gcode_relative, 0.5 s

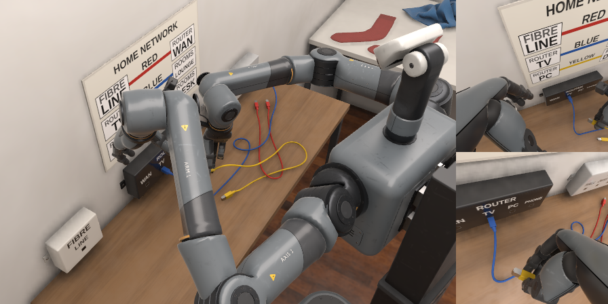R 442 196 125, -29 42 -86, 66 -57 -49, 6, tips 16 35 123, 24 56 125, 6 57 124, -14 43 56. L 399 381 347, -11 -41 -91, -91 -33 26, 96, tips 17 13 122, 29 -106 123, 6 -107 125, -18 -107 121. Base. Camera -243 761 1077, 52 -48 -71, -68 -73 0

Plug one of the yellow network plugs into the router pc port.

T1 G91 G1 X7.4 Y-8.4 Z3.8 A9.3 B13.9 C-9.4 S0.0
